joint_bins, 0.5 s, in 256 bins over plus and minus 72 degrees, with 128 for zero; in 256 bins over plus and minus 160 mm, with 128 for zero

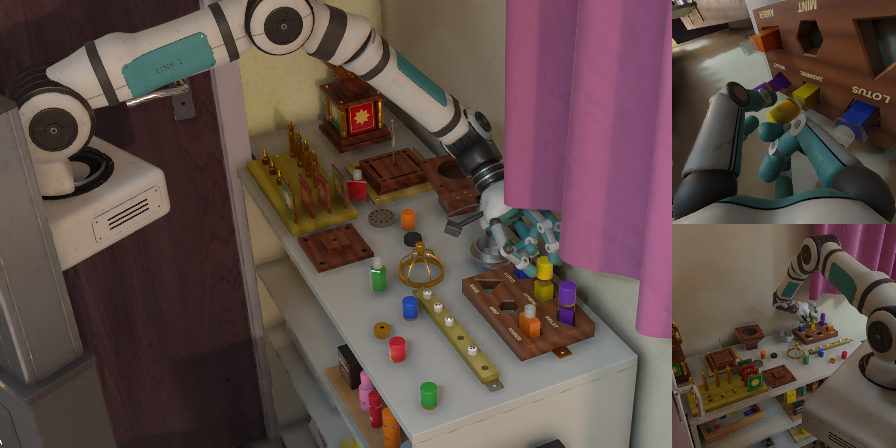R joints 28 70 67 110 -55 -161, 580 -498 85, -20 -76 -61, 97 -6 -25, 30, tips 0 -26 147, -21 7 87, -9 -14 112, -15 21 147, -39 -13 146. Torso joints 766. Base. Camera -594 -1286 1115, 57 61 -55, 69 -72 -8

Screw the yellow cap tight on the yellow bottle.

136 112 166 58 159 159 51 128 128 128 128 128 128 128 128 128 128 128 127 128 128 128 128 128 128 128
